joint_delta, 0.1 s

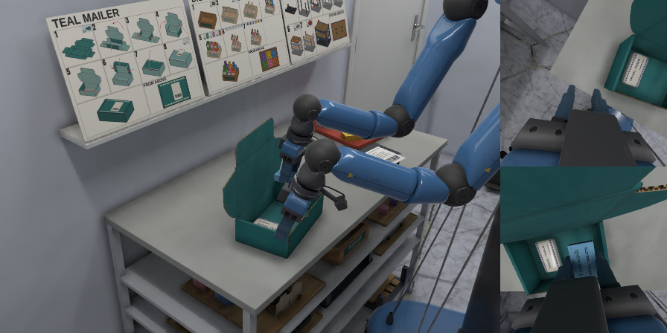R joints -15 21 91 -10 -105 50, 572 -121 139, 16 -13 -98, -61 -79 1, 42. L joints -2 24 88 8 -93 -23, 640 165 156, 32 -16 -94, -45 -89 0, 34. Torso joints 752. Base. Camera 833 1093 840, -11 -87 -48, -99 12 0

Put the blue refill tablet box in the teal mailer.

R470580371503547531490 L500500500501500500500
